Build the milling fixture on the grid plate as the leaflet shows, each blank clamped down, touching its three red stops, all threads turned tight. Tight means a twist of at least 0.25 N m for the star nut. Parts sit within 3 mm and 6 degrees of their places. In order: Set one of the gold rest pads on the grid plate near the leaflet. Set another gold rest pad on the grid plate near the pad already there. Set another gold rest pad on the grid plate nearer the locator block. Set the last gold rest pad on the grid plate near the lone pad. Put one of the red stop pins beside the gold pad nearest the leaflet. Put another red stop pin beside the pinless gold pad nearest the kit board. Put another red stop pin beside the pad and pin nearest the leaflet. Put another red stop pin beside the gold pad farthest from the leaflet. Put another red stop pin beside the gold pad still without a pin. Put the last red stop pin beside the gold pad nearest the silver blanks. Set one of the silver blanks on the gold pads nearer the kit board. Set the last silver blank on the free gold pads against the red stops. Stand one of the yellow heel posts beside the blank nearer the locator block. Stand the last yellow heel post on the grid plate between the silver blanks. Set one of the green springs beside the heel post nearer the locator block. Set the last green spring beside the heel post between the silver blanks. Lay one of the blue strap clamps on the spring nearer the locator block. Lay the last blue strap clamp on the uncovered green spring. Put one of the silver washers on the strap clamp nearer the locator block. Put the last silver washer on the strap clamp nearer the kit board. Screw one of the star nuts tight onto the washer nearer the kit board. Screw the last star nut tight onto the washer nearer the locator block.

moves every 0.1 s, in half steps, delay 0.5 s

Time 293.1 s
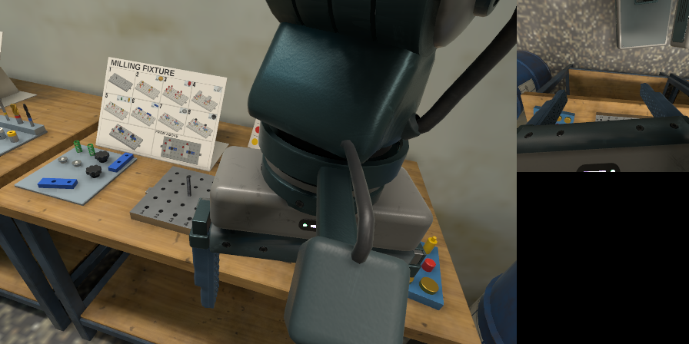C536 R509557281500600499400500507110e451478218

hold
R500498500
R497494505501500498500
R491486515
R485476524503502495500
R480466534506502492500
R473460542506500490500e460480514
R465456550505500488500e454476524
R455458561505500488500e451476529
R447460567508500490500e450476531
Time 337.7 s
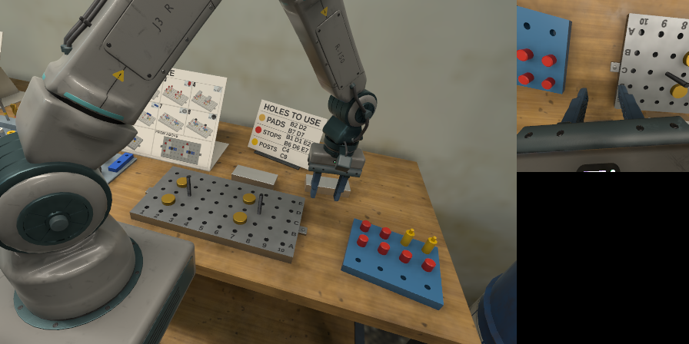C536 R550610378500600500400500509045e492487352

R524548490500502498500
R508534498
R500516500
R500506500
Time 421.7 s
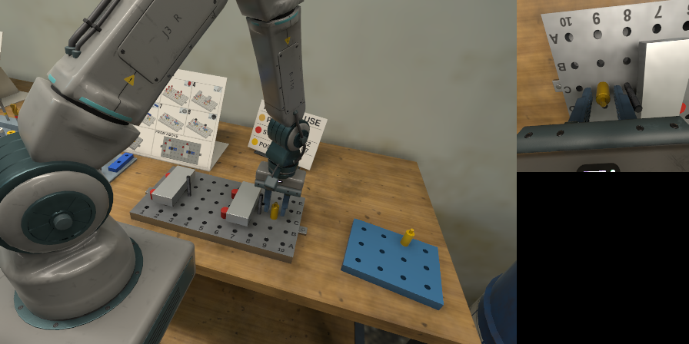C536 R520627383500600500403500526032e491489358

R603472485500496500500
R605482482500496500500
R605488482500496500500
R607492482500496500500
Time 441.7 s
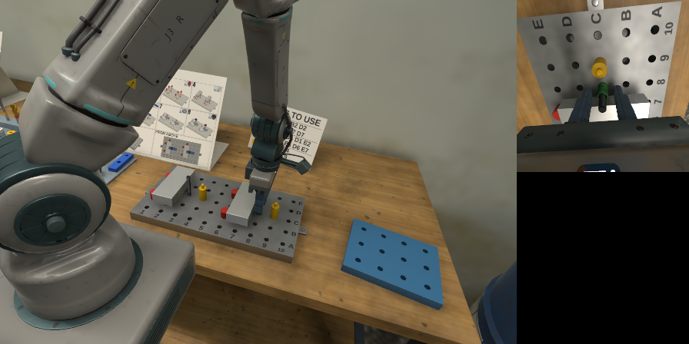C536 R511627386500600500475500403032e492488354

R398470544
R398478544
R398480544
R396484546
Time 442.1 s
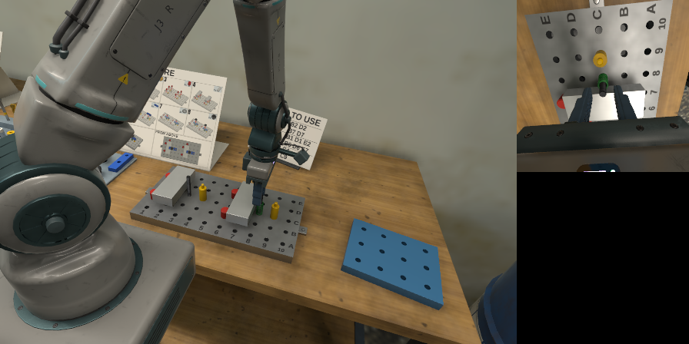C536 R507620387500600500474500403032e488484351

R394486547
R394488545
R396490545
R396490545
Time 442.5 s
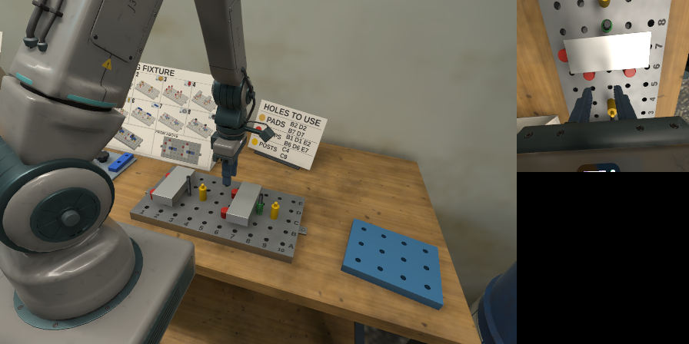C536 R487614396500600500474500403032e473479354

R396492545
R394494547
R394498545
R394498545
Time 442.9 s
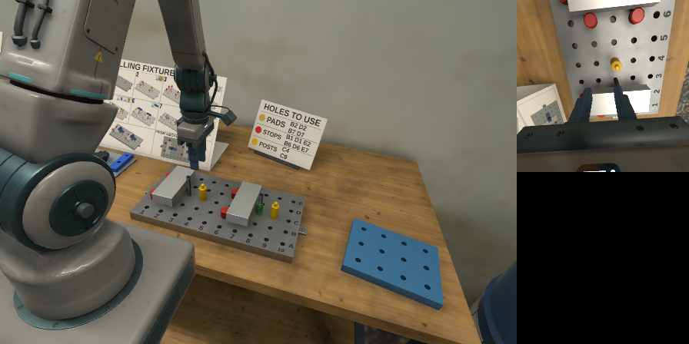C536 R466611405500600500475500403032e462477359

R396500545
R396500546
R396502546
R396504545
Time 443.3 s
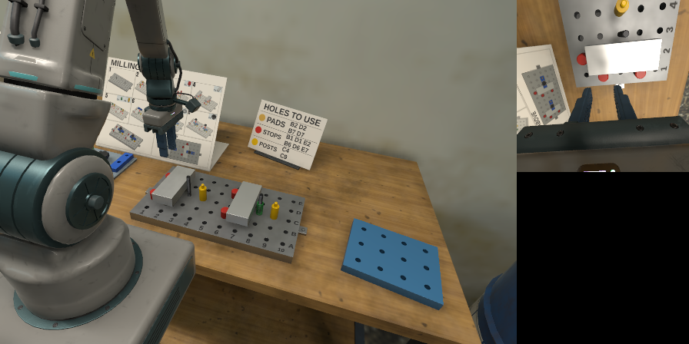C536 R444609415501600500474500403032e451479364

R398508544500498502500
R398512544
R398514544
R398520544e436550532
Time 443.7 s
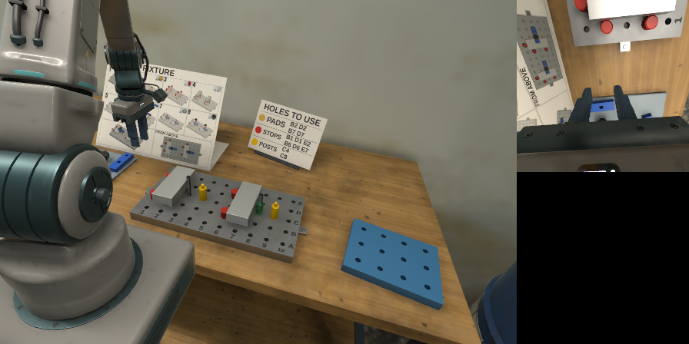C536 R422609424501600500474500403032e441483371

R401526543
R417536537
R437542528
R465542515
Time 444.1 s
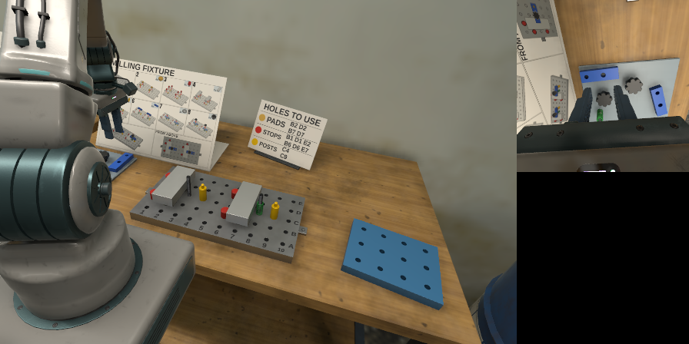C536 R401611434500600500475500403032e431490378

R487534505
R500518502
hold
hold
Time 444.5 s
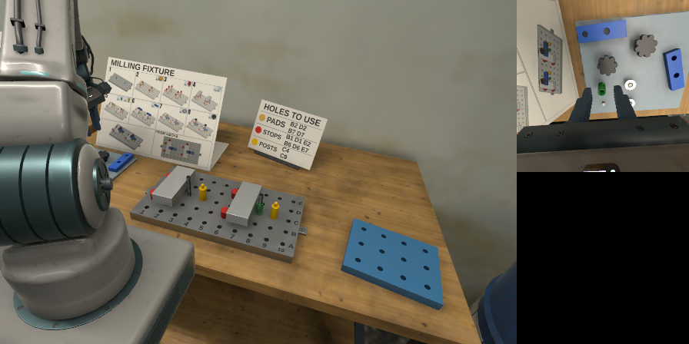C536 R381616442500600500475500403032e418501385

hold
R500520498
R500538498
R500546500
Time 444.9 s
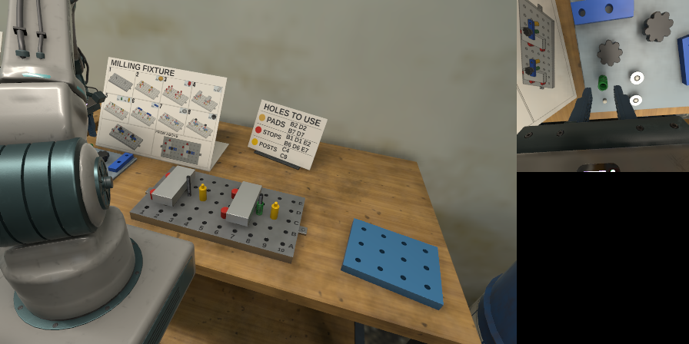C536 R376623444500600500475500403032e414508389

R500536500
R500520500
hold
R500500500
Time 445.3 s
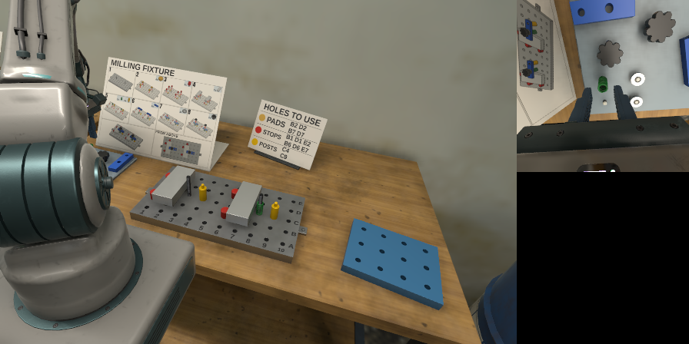C536 R376626444500600500475500403032e414508389

hold
R500500500500500500476
hold
hold
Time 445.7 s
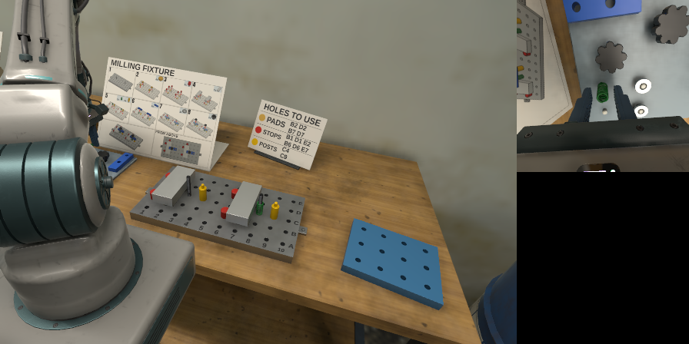C536 R376632444500600500475500403032e413513391

hold
hold
hold
R503476497
R511452493
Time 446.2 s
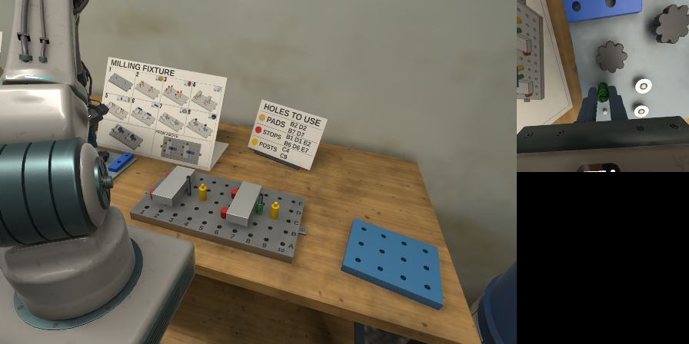C536 R376632444500600500475500403016e413513391

R538436478
R566436465
R586442456
R593448452
R597456449
R599460449
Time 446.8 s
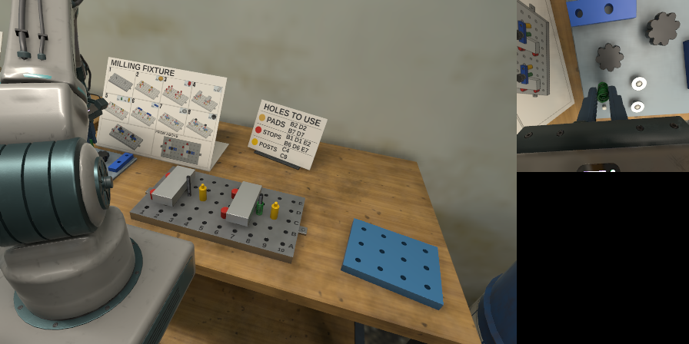C536 R377626443500600500476500403016e414509390

R600466448
R600468448
R600472446
R600474446
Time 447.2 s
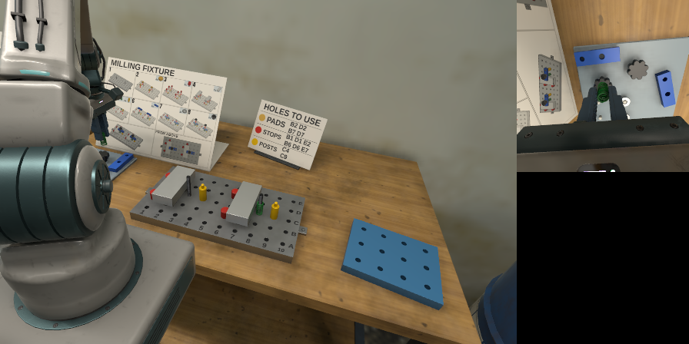C536 R395614434500600501475501403016e425494381

R602476446
R602480448500502498500
R604484445
R604488445
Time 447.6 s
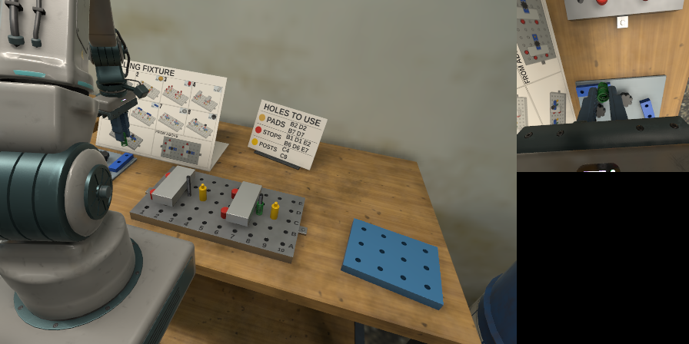C536 R416607423500600500475500403016e437483371

R604496445
R600504448
R579518460
R555530472
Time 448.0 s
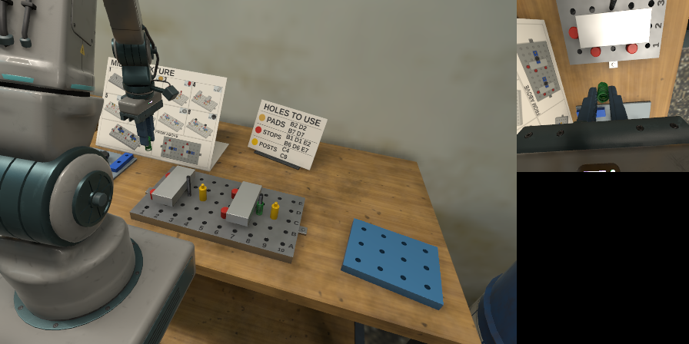C536 R437602412500600500475500403016e447476359

R528536487
R511532495
R502518500
R498506500
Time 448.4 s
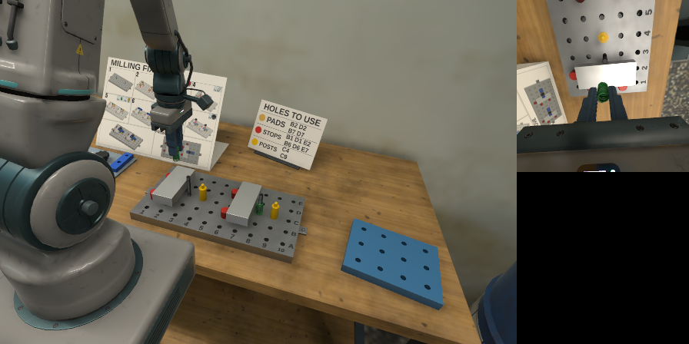C536 R457602401500600500474500403016e455472350

hold
hold
R502506500
R503512497
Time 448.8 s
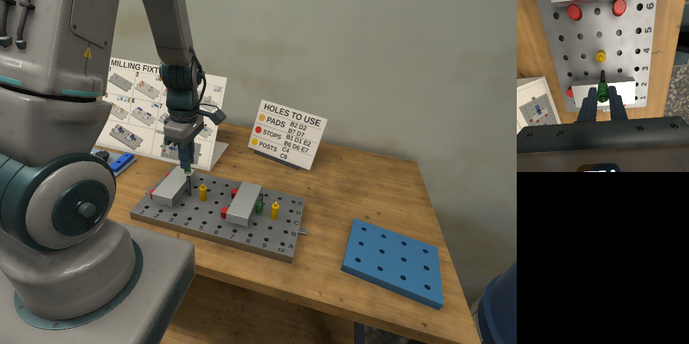C536 R463609398500600500475500403016e459474353

R503516497
R502516500
hold
R500504500
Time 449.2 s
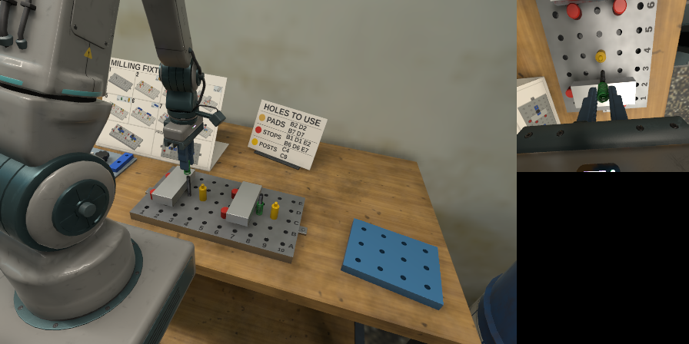C536 R462609399500600500475500403016e459474354

hold
hold
R500520500
R500542500
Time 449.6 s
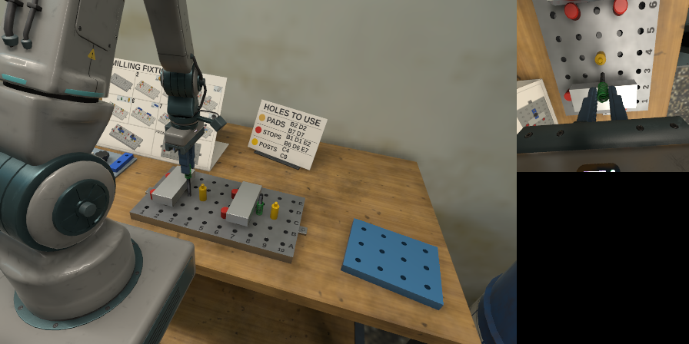C536 R463612398500600500474500403016e460476356

R500558500
R500560500
R500550500
R500536500
R500518498
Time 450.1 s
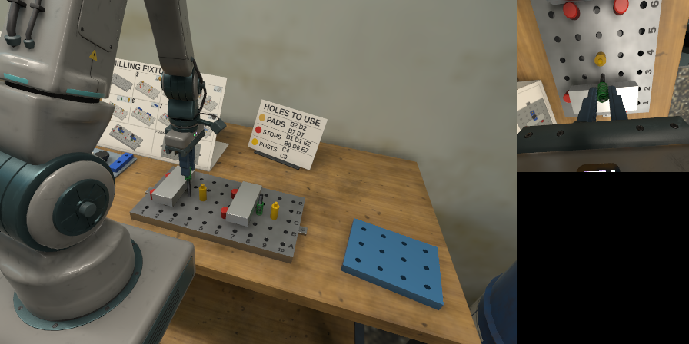C536 R463615398500600500474500403016e460477358

hold
hold
hold
R500500500500500500530
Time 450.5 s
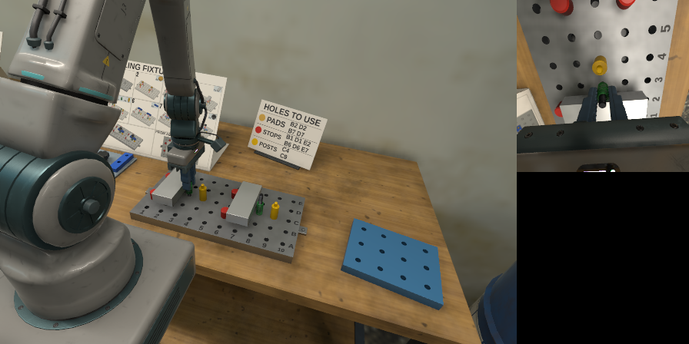C536 R463626398500600500474500403016e462483368

hold
hold
hold
hold
hold
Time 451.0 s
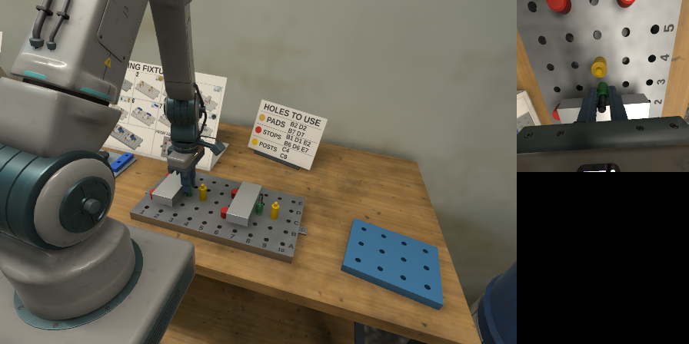C536 R463627398500600500475500403016e461485370

R496476501
R486452501500498500500
R453444501500496500500
R417454504500492500500e443470471
R391468509500490500500e432478484
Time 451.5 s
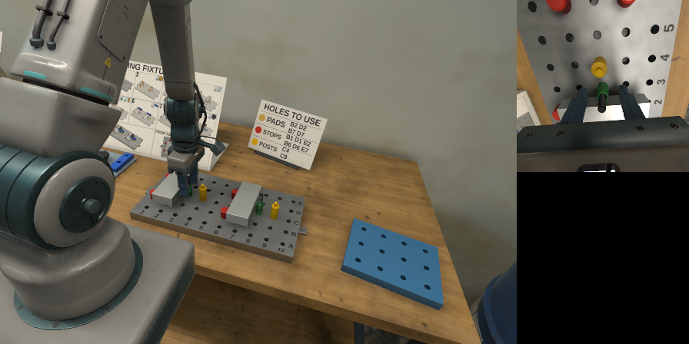C536 R463627398500600500475500403046e461485370

R384478506500488500500e432488492
R384488506498488500500
R382492507499488502500
R380498507500488502500
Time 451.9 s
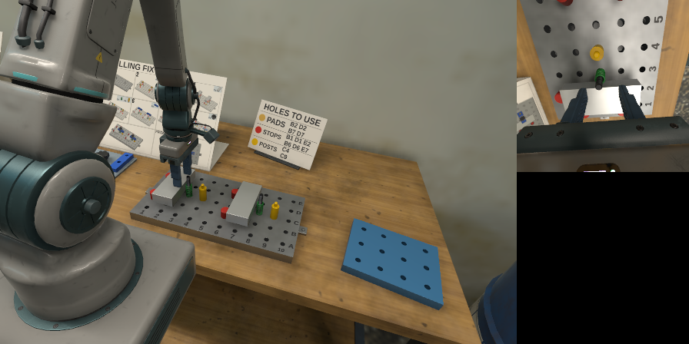C536 R457619398500600500476500403046e459480364

R382500507500488500500
R382504507500488500500
R382508507500490502500
R382512507500490502500
